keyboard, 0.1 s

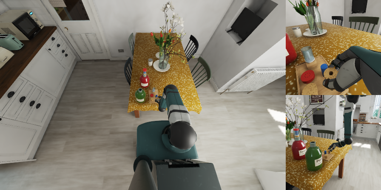R 185 1076 573, -46 71 53, 75 0 66, 27, tips 15 23 124, 22 64 126, 4 65 125. Camera 1149, 0 87 50, 100 0 0

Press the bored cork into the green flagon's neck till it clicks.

> a6 r22 w1 q1 x15
